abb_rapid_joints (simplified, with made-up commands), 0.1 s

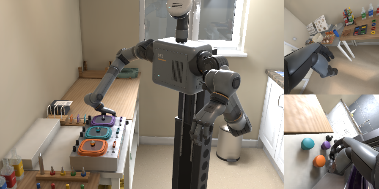R joints -24 71 -18 106 87 -88 -159, 191 -437 877, 3 20 -98, -96 28 3, 11, tips 18 27 107, 26 65 109, 6 44 66, -13 41 59. L joints 6 37 29 130 46 -107 7, 455 435 1240, 0 -1 -100, -100 -1 0, 36, tips 17 -20 124, 26 -73 124, 6 -73 124, -13 -40 67. Torso joints 843. Base. Camera 1254 956 1767, -65 -67 -36, -72 69 1
T_ROB_R: MoveAbsJ [-24.2,70.8,-17.5,106.5,86.7,-87.5,-158.7], v10, fine, tool0;
T_ROB_R: g_MoveTo 10.8;
T_ROB_R: Set_thumb [17.9,27.0,107.0];
T_ROB_R: Set_index [25.6,64.9,109.0];
T_ROB_R: Set_middle [5.6,43.7,66.2];
T_ROB_R: Set_ring [-13.4,41.2,59.0];
T_ROB_L: MoveAbsJ [5.9,36.9,29.3,130.0,46.1,-106.6,6.8], v10, fine, tool0;
T_ROB_L: g_MoveTo 36.0;
T_ROB_L: Set_thumb [16.6,-20.5,123.9];
T_ROB_L: Set_index [25.9,-72.8,124.4];
T_ROB_L: Set_middle [5.6,-73.1,124.2];
T_ROB_L: Set_ring [-13.1,-40.5,66.7];
Set_torso [842.8];
Set_base [0.0,0.0,0.0];

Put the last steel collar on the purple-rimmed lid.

T_ROB_R: MoveAbsJ [-28.3,74.9,-12.4,111.4,90.4,-88.2,-157.0], v300, fine, tool0;
T_ROB_R: g_MoveTo 7.7;
T_ROB_R: Set_thumb [17.6,28.2,106.2];
T_ROB_R: Set_index [25.6,60.6,107.4];
T_ROB_R: Set_middle [5.6,43.7,65.9];
T_ROB_R: Set_ring [-13.2,40.6,59.2];
T_ROB_L: MoveAbsJ [5.9,36.9,29.3,129.8,46.1,-106.5,6.7], v10, fine, tool0;
T_ROB_L: g_MoveTo 36.5;
T_ROB_L: Set_thumb [16.5,-20.5,123.9];
T_ROB_L: Set_index [25.9,-73.1,124.4];
T_ROB_L: Set_middle [5.6,-73.8,124.3];
T_ROB_L: Set_ring [-13.2,-40.4,66.8];
